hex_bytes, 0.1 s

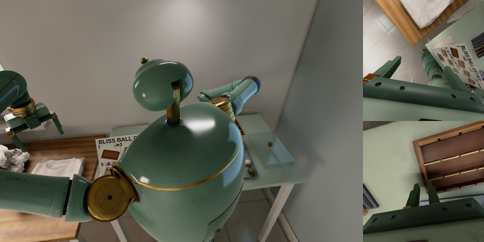R 118 814 1023, 0 100 1, 99 0 13, 20. L -503 458 516, 0 100 0, 69 0 72, 110. Base. Camera 891, -2 61 79, 100 3 0

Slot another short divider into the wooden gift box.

7E06C77FB800800800D1C800800800800800800000800800800
